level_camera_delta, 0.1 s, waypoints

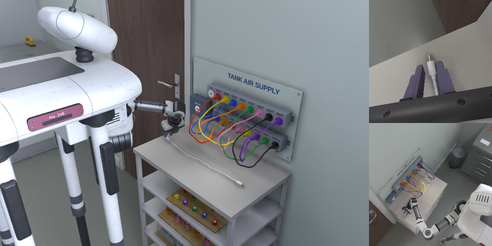R -88 885 1533, -27 85 45, 86 0 52, 22. Base. Camera 924, 0 47 88, 100 0 0

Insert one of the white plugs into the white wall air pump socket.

R500518499500501500500 B500500500
